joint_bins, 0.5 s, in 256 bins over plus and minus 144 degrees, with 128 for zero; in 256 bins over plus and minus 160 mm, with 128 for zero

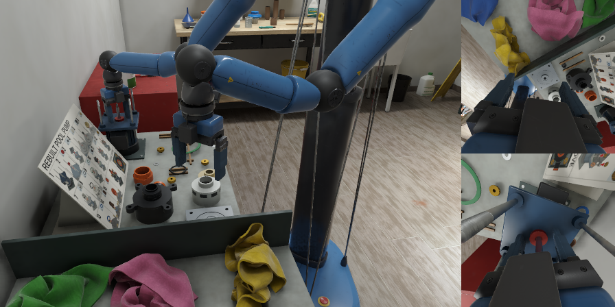R joints 77 32 57 0 -89 -148, 199 -742 152, 0 0 -100, 94 -33 0, 59. L joints -35 39 75 0 -114 35, 538 -108 316, 0 0 -100, 0 -100 0, 94. Torso joints 803. Base. Camera 1057 275 724, -74 -44 -50, -51 86 1

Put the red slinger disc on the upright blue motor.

127 125 137 128 122 129 178 128 128 128 128 128 128 255 128 128 128 128
